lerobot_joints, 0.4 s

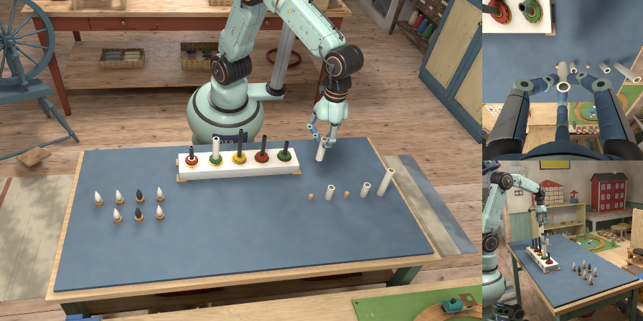R joints -29 8 93 -5 68 -29, 408 213 214, 2 2 -100, 51 86 2, 16, tips 0 -15 146, 14 8 146, -15 8 146. Torso joints 162. Base. Camera 1191 -202 913, -71 16 -69, 16 99 6
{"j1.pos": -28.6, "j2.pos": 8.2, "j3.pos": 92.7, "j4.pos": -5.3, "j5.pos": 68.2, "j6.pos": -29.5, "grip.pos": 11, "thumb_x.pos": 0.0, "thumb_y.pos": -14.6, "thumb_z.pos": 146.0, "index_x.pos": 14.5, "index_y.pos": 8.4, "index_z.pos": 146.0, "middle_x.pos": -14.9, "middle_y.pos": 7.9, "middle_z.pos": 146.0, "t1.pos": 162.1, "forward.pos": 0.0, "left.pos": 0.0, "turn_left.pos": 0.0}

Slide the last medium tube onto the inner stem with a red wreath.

{"j1.pos": -19.0, "j2.pos": -6.5, "j3.pos": 105.8, "j4.pos": -3.0, "j5.pos": 69.5, "j6.pos": -39.8, "grip.pos": 1, "thumb_x.pos": 0.0, "thumb_y.pos": -4.8, "thumb_z.pos": 141.1, "index_x.pos": 1.7, "index_y.pos": 1.4, "index_z.pos": 139.1, "middle_x.pos": -0.9, "middle_y.pos": 1.9, "middle_z.pos": 139.1, "t1.pos": 162.1, "forward.pos": 0.0, "left.pos": 0.0, "turn_left.pos": 0.0}
